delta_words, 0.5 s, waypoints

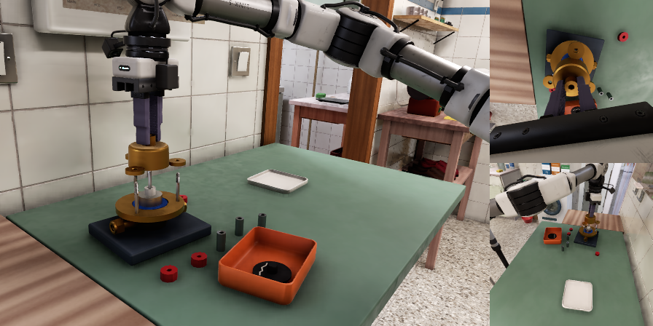R -148 143 607, 0 100 -1, 36 1 93, 20. Base. Camera 1183, 2 29 96, 100 -5 0

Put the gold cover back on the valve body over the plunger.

R right 1 down 12 away 2 tipaway 0 close 20 B500500500
